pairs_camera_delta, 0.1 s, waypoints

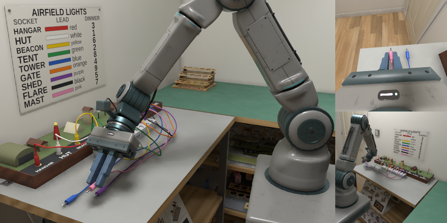R -158 153 707, -32 83 -45, -91 -14 40, 11. Base. Camera 426, 0 -95 -31

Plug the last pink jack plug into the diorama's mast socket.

position x=+1 y=-76 z=+4 rotation rx=+7.6 ry=-0.8 rz=-3.7 grip=-11 | base forward=+0 left=+0 turn_left=+0.0
